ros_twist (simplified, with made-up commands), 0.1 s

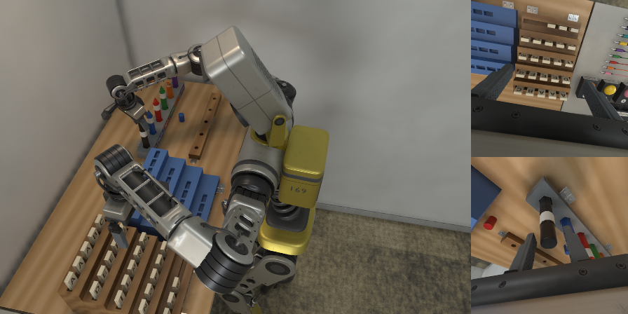R 540 -168 152, -11 -23 -97, 90 -44 0, 44. L 290 342 361, 0 0 -100, 0 100 0, 110. Base. Camera -73 776 1159, 17 -65 -74, -97 -26 0

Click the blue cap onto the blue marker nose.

right_twist: {linear: {x: 0.001, y: -0.003, z: 0.019}, angular: {x: 0.00, y: 0.00, z: 0.00}}
right_gripper: {position: 0.044}
left_twist: {linear: {x: 0.000, y: 0.000, z: 0.000}, angular: {x: 0.00, y: 0.00, z: 0.00}}
left_gripper: {position: 0.110}
cmd_vel: {linear: {x: 0.000, y: 0.000}, angular: {z: 0.00}}
